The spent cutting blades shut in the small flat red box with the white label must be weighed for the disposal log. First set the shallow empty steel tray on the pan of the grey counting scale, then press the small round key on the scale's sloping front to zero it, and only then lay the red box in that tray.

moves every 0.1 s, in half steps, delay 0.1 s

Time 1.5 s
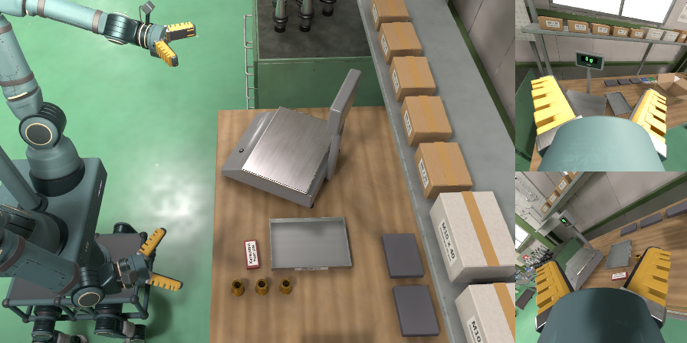C553 R451738365591507540533542416087e356666351 L451690495596507472472503404087e323663506

hold
R512508503498500502500
R529522511495500508500
R553536517491502513500
R572548523486502517500
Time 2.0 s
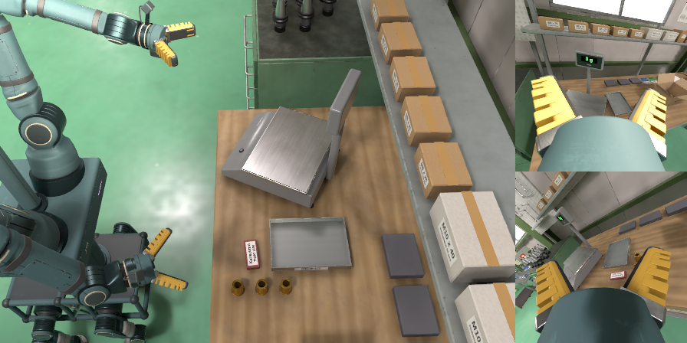C553 R455741366591511539532542415087e358667350 L451690495596507472472503404087e323663506

R580554526486502517500
R584560528484502519460
R584558528484502521460
R582558528484502521460
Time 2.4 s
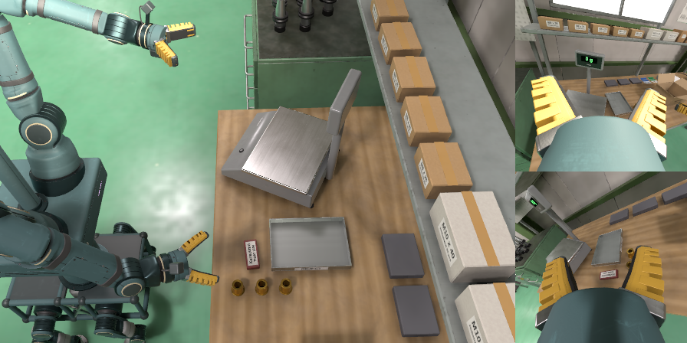C553 R472752372589527537526536410065e374672350 L451690495596507472472503404087e323663506

R584558528484504519472
R582558528484504519500
R584558528484502521500
R584558526484502521500
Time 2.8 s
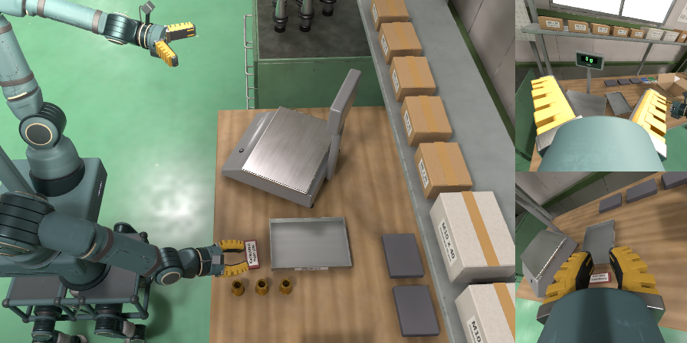C553 R489765378585543531520529406025e391680355 L451690495596507472472503404087e323663506

R586558527484504521500
R584558526484504519500
R582556526484502519500
R584558526484502519500
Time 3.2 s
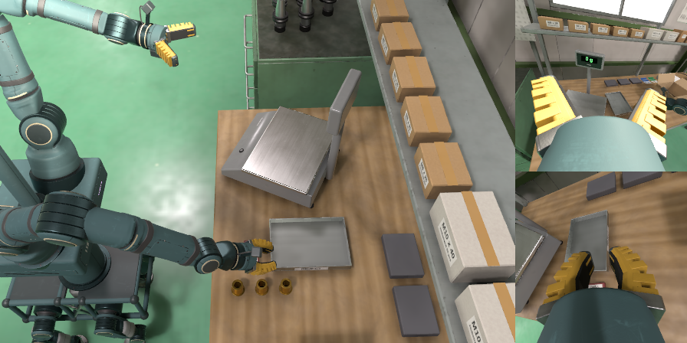C553 R507777384578558524515520403025e406690362 L451690495596507472472503404087e323663506

R582556524484504519500
R580556524484504519500
R568546521486502515500
R551534515491502511500
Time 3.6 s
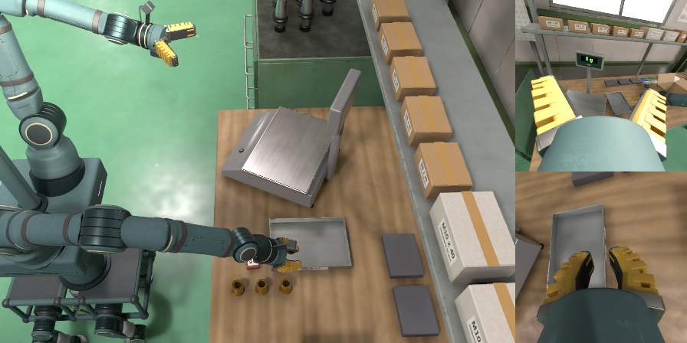C553 R525789390569571516511511401025e419708366 L451690495596507472472503404087e323663506

R531518509493502505500
hold
R502500498500500500500
R500500498
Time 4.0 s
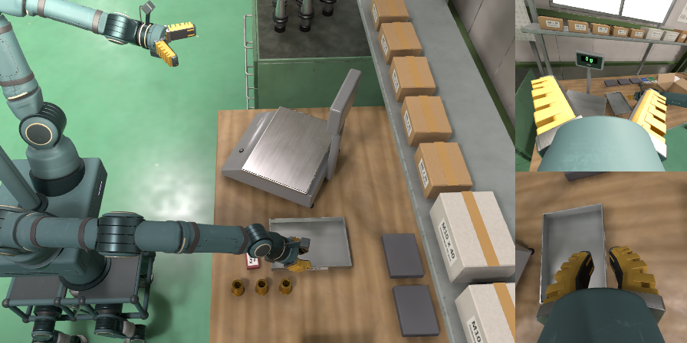C553 R530793391566574512510508401025e424718368 L451690495596507472472503404087e323663506

hold
hold
R500502500
R506516501500500504500
R514534503499500506500
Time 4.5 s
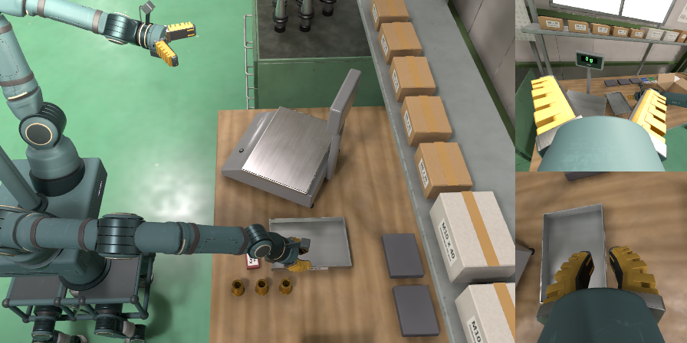C553 R530793391566574513510508401025e425718368 L451690495596507472472503404087e323663506

R521552506499500510500
R523560506499500512500
R520558504
R516550502500500504500
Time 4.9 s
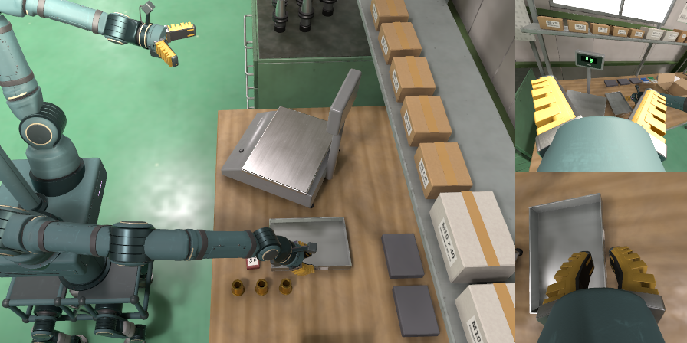C553 R534803392561578512510508401025e428731369 L451690495596507472472503404087e323663506

R512542501
R510532501500500500475
R506522501
R502512500
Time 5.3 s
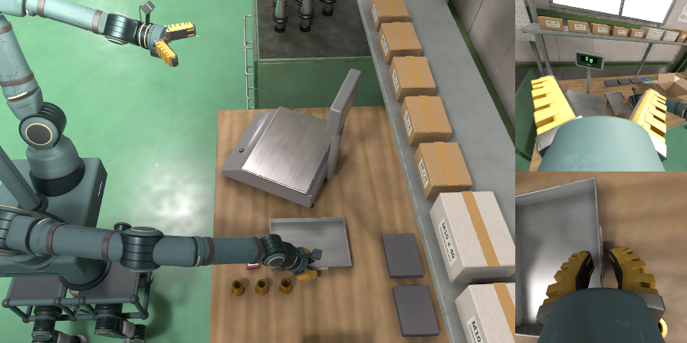C553 R537812393559580512510508401025e430742372 L451690495596507472472503404087e323663506

hold
hold
hold
hold
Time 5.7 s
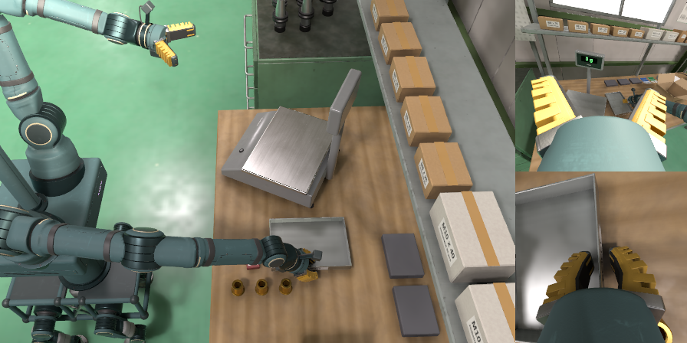C553 R537813393560579512510508401025e431744373 L451690495596507472472503404087e323663506

hold
hold
R500504502
hold
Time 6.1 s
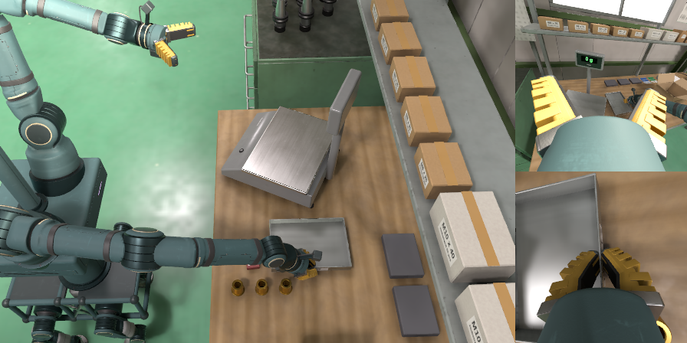C553 R537813392560579512509508401001e431744372 L451690495596507472472503404087e323663506

hold
R499480506502498500500e498480502
R499454508506496501500
R501424512512492499500
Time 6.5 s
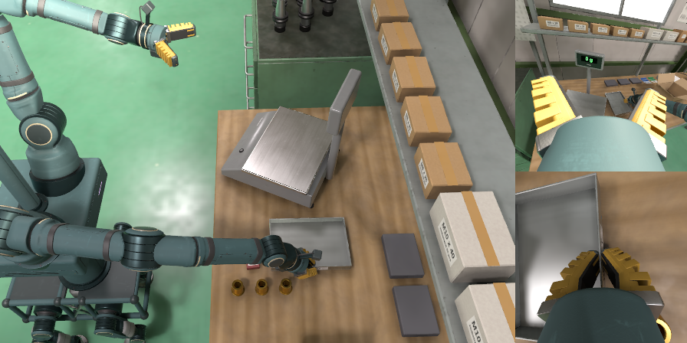C553 R537811393559579513511509401001e430742373 L451690495596507472472503404087e323663506

R501418514518488500500
R500422516524484500500
R500434516528482501500
R501450512524484500500
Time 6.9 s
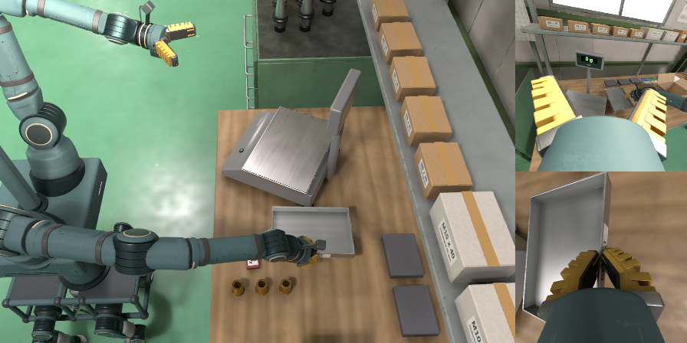C553 R537795396557577529520522404002e429737367 L451690495596507472472503404087e323663506

R501462508518488500500e498526480
R500482504510494499500e501518486
hold
hold
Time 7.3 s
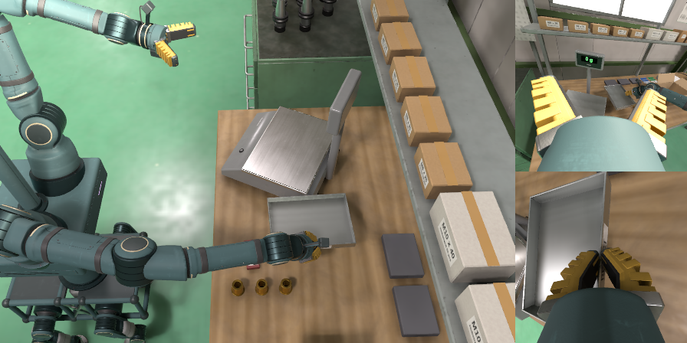C553 R537789398554574541527531409002e428740363 L451690495596507472472503404087e323663506

R498498502502500500500
hold
R498494502504500500500
R485482509504502500500
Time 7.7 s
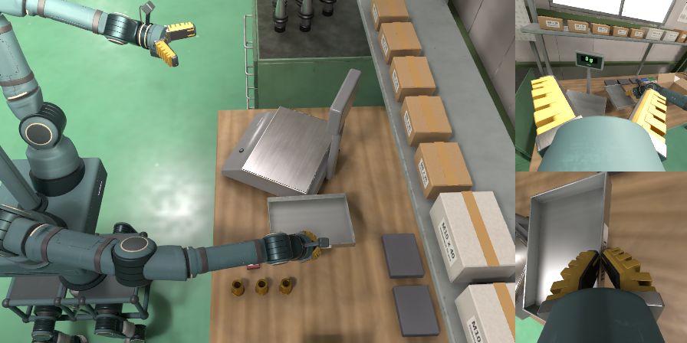C553 R537789398554573541527531409002e428740363 L451690495596507472472503404087e323663506

R470466517502506500500
R451452531500508500500
R439448550502510500500
R435456568502514500500
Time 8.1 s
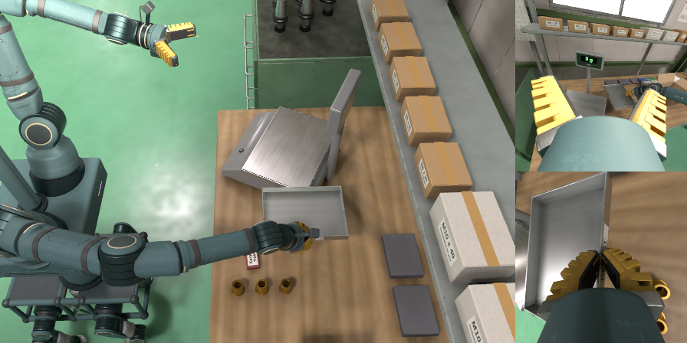C553 R529781403556573539522532408002e425729358 L451690495596507472472503404087e323663506

R438470580502516502500
R443484587502516502500
R449494589502518502500e480416604
R455498594502518500500e479428627
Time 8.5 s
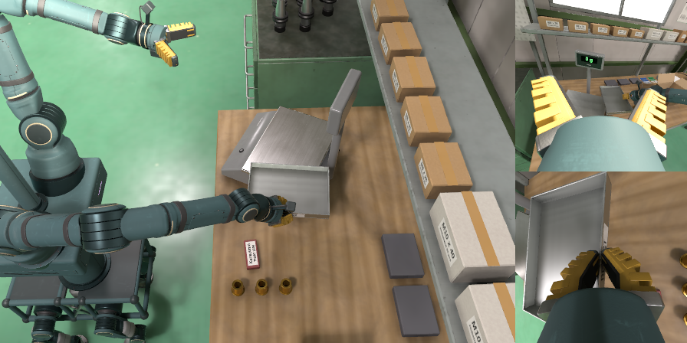C553 R517776420560573532511532406002e419707367 L451690495596507472472503404087e324663506

R462496599500518500500e477446634
R472498602500516500500e479470633
R484500605502516500500e481492627
R498504606502516500500e489514613
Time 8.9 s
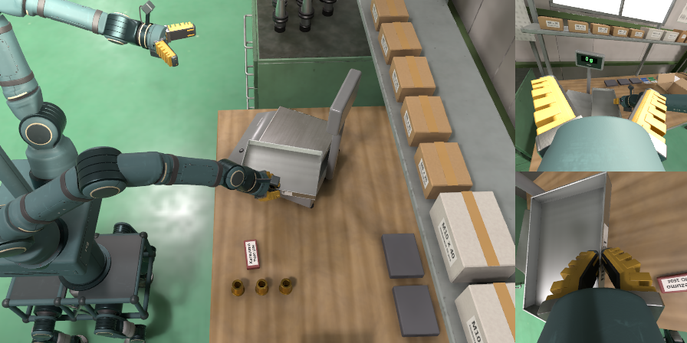C553 R510776441564573524499532405002e415696394 L451690495596507472472503404087e323663506

R507504607500514500500e496532600
R514504602500514500500e501544587
R518506598502514498500e506556577
R520512582502512498500
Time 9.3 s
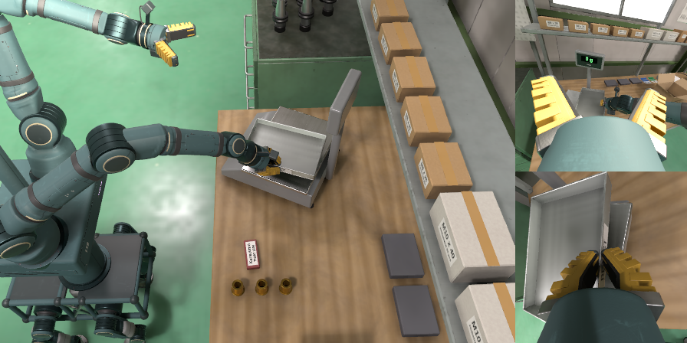C553 R512777463565574516488531406002e414702416 L451690495596507472472503404087e323663506

R518522560502508498500
R515530534500506500500
R511534511496508502500
R508526501489512505500
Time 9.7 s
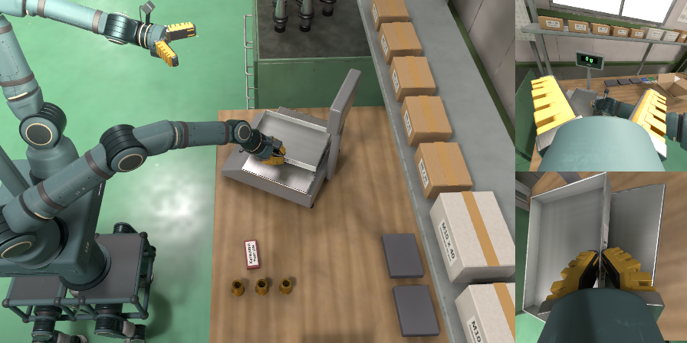C553 R515783474566574511482531407002e416714427 L451690495596507472472503404087e323663506

R504516502483514506500
R502508502483514506500
R500508502485510507510
R500506500494506503500
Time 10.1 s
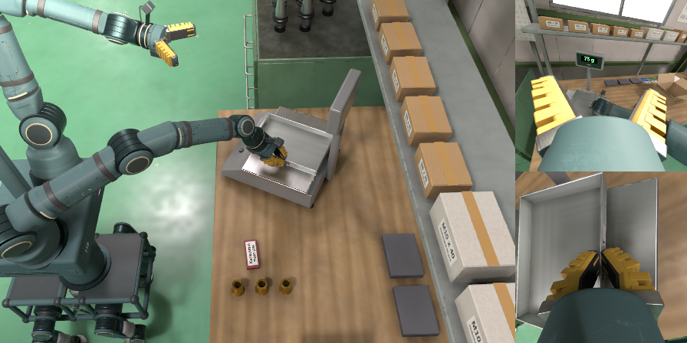C553 R516786475563578496471519406001e417724432 L451690495596507472472503404087e323663506

hold
R498502500500500500500
hold
hold
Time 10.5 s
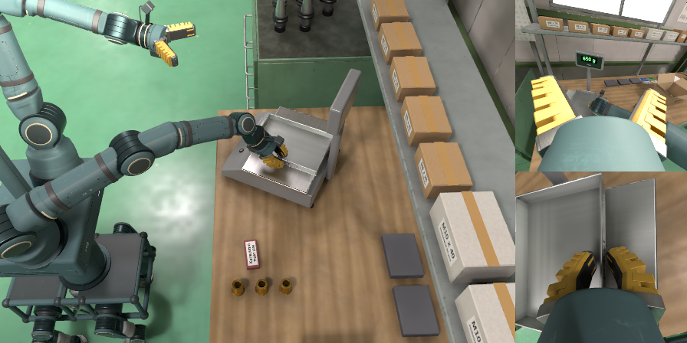C553 R516786475562578494470517406018e417727433 L451690495596507472472503404087e323663506

hold
hold
R500480496
R497454492
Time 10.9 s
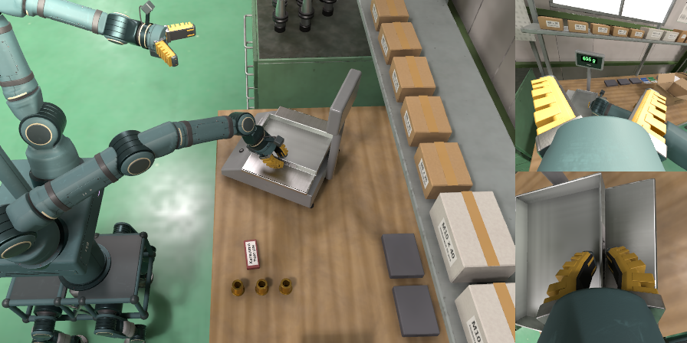C553 R516786475562578494470517406018e417727433 L451690495596507472472503404087e323663506

R483436470500498500500
R461440444498494502500 L500504500
R449452423496492502500e461376452 L506524501501500506500
R442468414496490502500e455386451 L512550501505502513500
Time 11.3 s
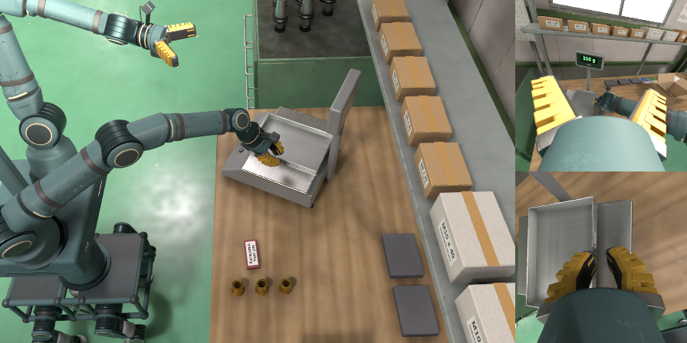C553 R511774467562578495473516405018e414711428 L451691495596507472472503404087e324663506

R439478410496490504500 L520578504508504521500
R441478410496490504540 L526596505508504525500
R443476408496490504540 L528606505509502527500
R441476410496490504540 L528606503509502527460
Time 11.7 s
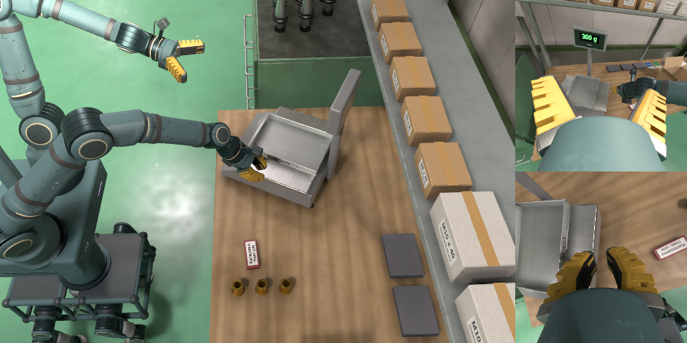C553 R498768447561579497480513403018e404689416 L456708496593524470469503405087e332662508

R441476410494490501540 L528606503509504527460
R439476408494490501540 L528610505509504527460
R441478408496490504540 L528608505509504527500
R443476410496490504528 L526606505511504527460
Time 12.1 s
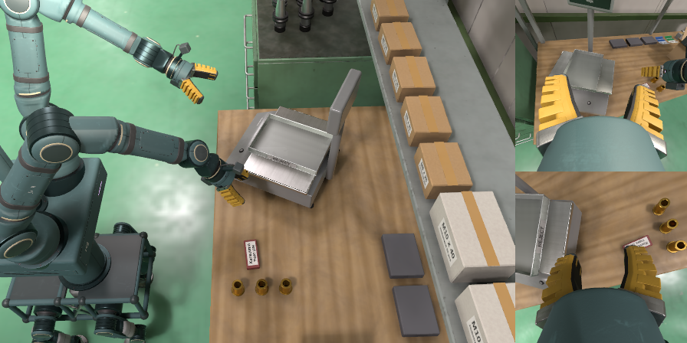C553 R485763428561579499487509401059e393676403 L462731497585543470466503406062e347664511

R441476408494490503500e445460430 L526608503511504529460
R441476410494490501500 L526606505509504527460
R442476412496490502500 L525604507509502527460
R441476408496490504500 L528608505509502527460
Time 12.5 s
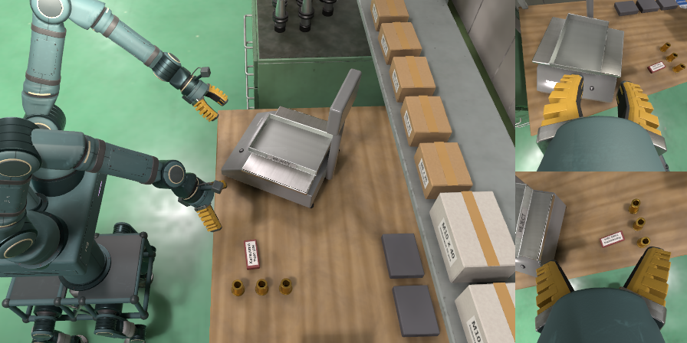C553 R471758409560580501495506400087e382667388 L468754498573562472462503408045e365669513

R443476406496490504500 L528604503509504527463
R443476408494490501500 L526606503509504527500
R444476412494492501500 L526602503509504527500
R446478418496492504500 L524596504510504525500
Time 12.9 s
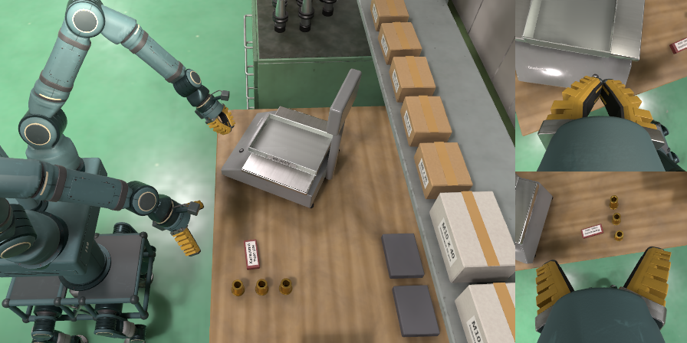C553 R459753389559581503502502400087e367663369 L474777498558577475459501409000e384677511

R456482433498492504500 L518576504508502519500
R469488451498494502500 L512556503507500515500
R486494477 L506526503
L504510500
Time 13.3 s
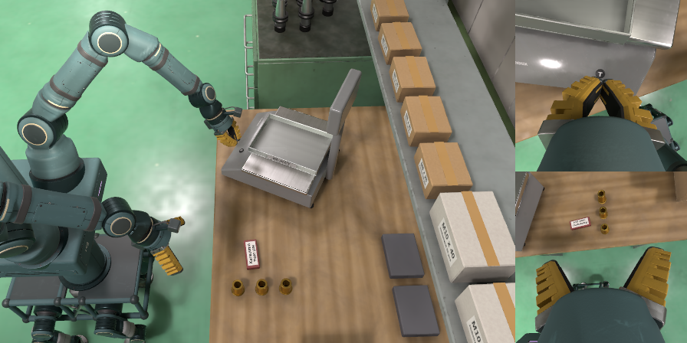C553 R450749376557582504507501400087e354663358 L477792499547586478458500409000e399686502

L502500500500500500500
R500500500
hold
L500502498
L508514497
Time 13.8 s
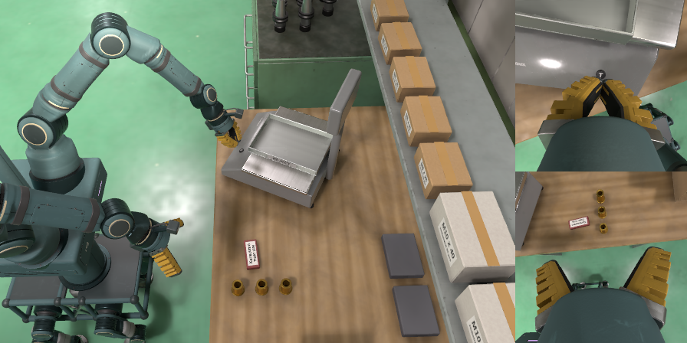C553 R450749376557582504507500400087e353663358 L477792499547586478458500409000e401686501

L517526494
L521530492
L519526492
L513522493
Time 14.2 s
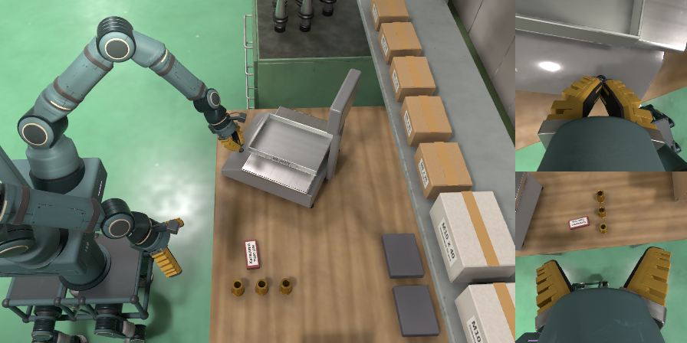C553 R450749376557582504507500400087e353663358 L480797498547586478458500409000e404690501

L509516495
L504510498
hold
hold
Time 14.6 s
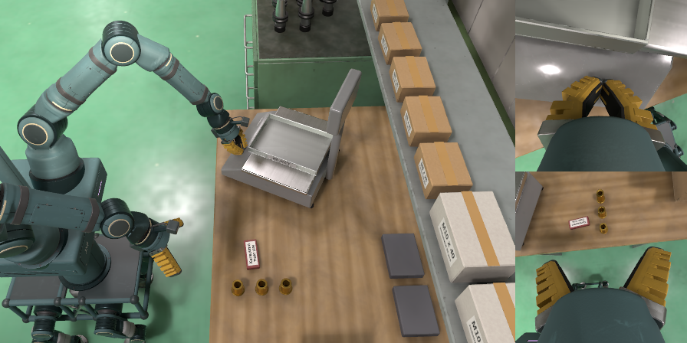C553 R450749376557582504507500400087e353663358 L482800497547586478458500409000e406693501

L492484503
L480462500500502500500
L475448471500512500500
R498498500 L476446437500524500540
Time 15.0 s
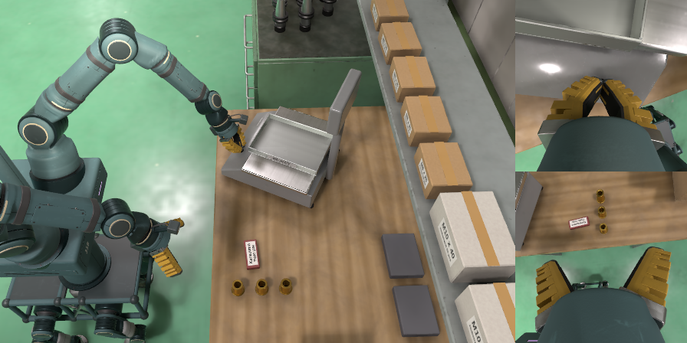C553 R450749376557582504507500400087e353663358 L480796497547586478457500410000e404690501

L483454412500530502540
L488466400500532502540
L494476397500530500540
L501482392500530500540
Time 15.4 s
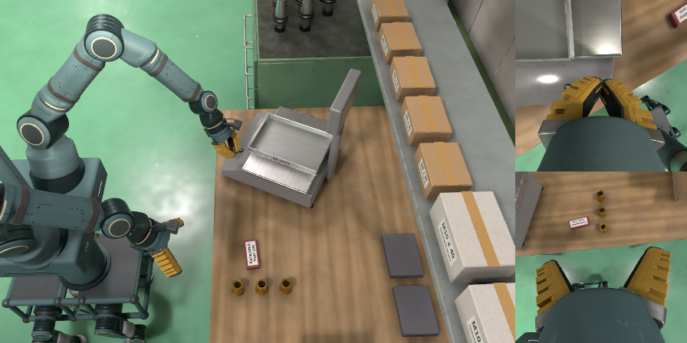C553 R450749376557582504507500400087e353663358 L476786480541586469440500420000e399683493

L509494388500528500540
L517504393500526500528
L520510399500528500500
L521514410500534500500
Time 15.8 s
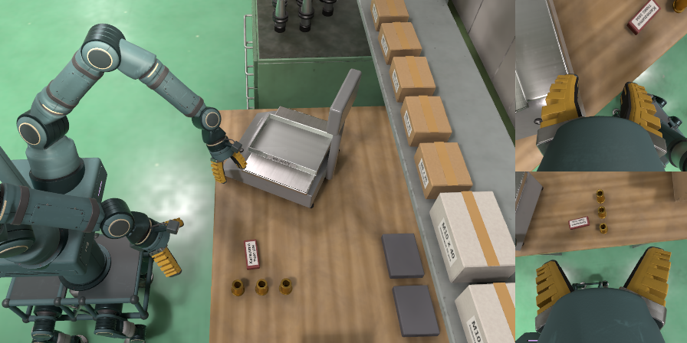C553 R450749376557582504507500400087e353663358 L478785457534586462425500434065e402683482

L523518410500536500500
L527522410500536500500
L529524406498536500500
L532528401498536500500
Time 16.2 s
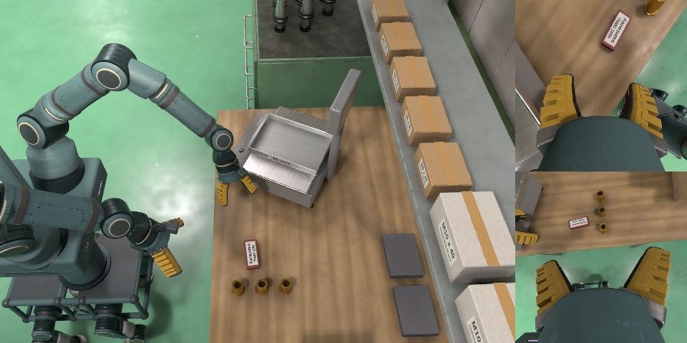C553 R450749376557582504507500400087e353663358 L483788438523586455411500455065e409691472

L534532405500534500500
L533532411500532500500
L525524428500524500500
L519516452498516498500
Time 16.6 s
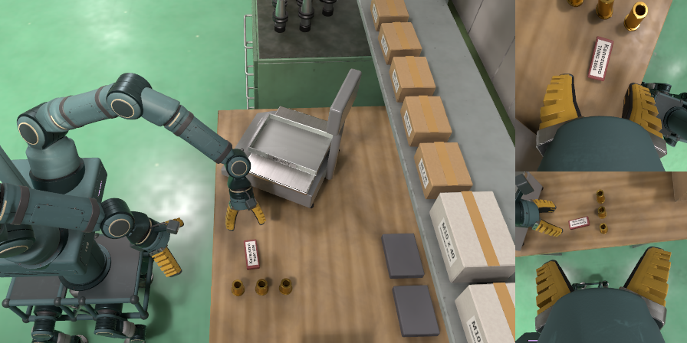C553 R450749376557582504507500400087e353663358 L490795417510586450402500480065e417706461

L511508475498508498500
hold
L500500500500500500500
hold
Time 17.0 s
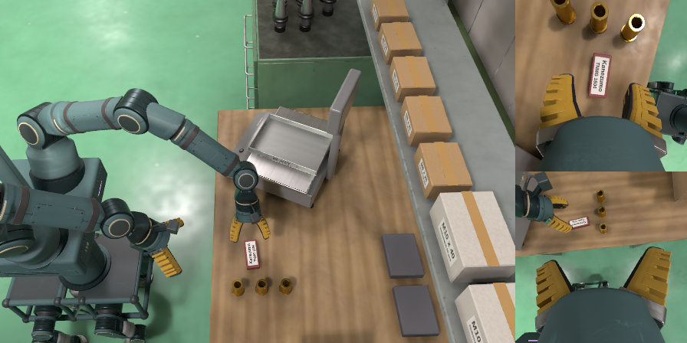C553 R450749376557582504507500400087e353663358 L492797411507586449401500487065e419713457

L500502498
L501520492504500500500
L501538486508500501500
L502554482510500501500
L504560480508500501500
